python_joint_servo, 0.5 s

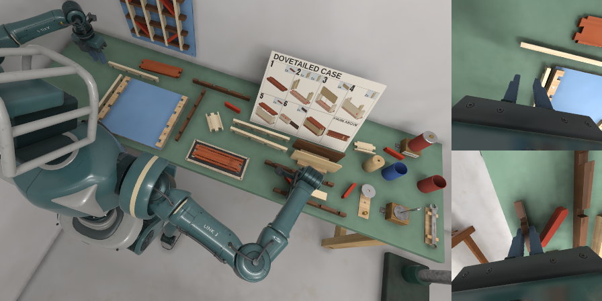R joints 102 110 -105 93 -94 87 -106, 248 -628 896, 0 1 -100, 100 0 0, 12. L joints 100 55 -96 93 -84 92 -142, 490 299 984, 0 0 -100, 0 -100 0, 28. Torso joints 370. Base. Camera -62 -432 1783, 40 10 -91, 35 -94 6
right.servo_j([1.778, 1.919, -1.825, 1.626, -1.635, 1.517, -1.855])
right.gripper.move(0.012)
left.servo_j([1.750, 0.951, -1.671, 1.626, -1.463, 1.612, -2.470])
left.gripper.move(0.028)
torso.move(0.370)
base.move(0.000, 0.000, 0.000)

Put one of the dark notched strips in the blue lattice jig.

right.servo_j([1.774, 1.921, -1.772, 1.632, -1.631, 1.565, -1.854])
right.gripper.move(0.000)
